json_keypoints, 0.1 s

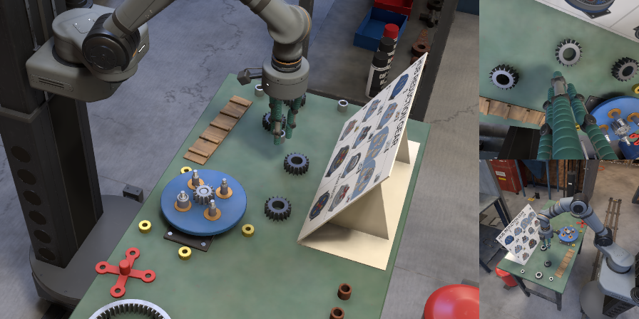R 573 -26 83, 1 0 -100, 87 -50 1, 25. Base. Camera 854 -1175 1135, -22 68 -70, 94 34 3
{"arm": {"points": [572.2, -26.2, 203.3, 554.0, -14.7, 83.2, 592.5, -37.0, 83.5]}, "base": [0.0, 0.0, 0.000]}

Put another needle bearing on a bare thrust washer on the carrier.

{"arm": {"points": [555.9, -73.1, 215.3, 539.1, -63.6, 95.3, 572.8, -82.6, 95.3]}, "base": [0.1, -0.1, 0.000]}
